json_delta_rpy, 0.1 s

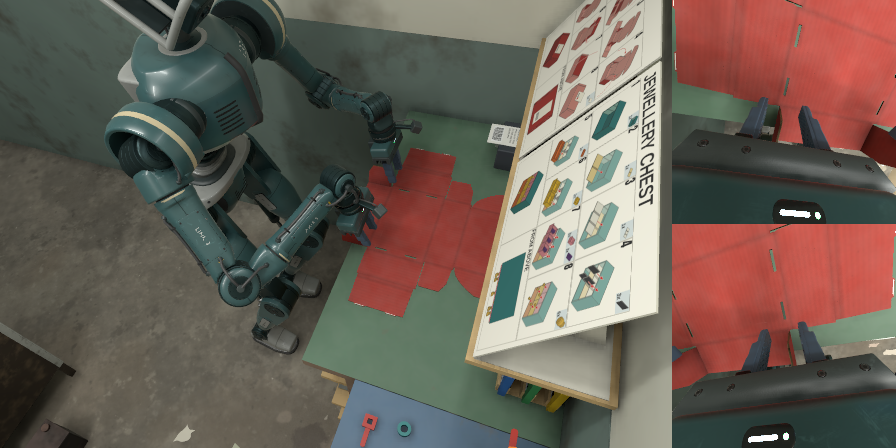R 425 -66 66, 27 8 -96, -1 -100 -8, 39. L 431 149 64, 25 -9 -96, -2 -100 8, 44. Base. Camera 676 -691 1041, -28 52 -81, 93 34 -11

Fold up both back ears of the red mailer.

{"right": {"position": {"x": 22.1, "y": -6.3, "z": -1.1}, "rotation": {"roll": -0.1, "pitch": 0.8, "yaw": 0.4}, "grip": 0.51}, "left": {"position": {"x": 22.1, "y": 5.1, "z": -2.3}, "rotation": {"roll": -0.3, "pitch": 0.5, "yaw": -0.5}, "grip": 0.51}}
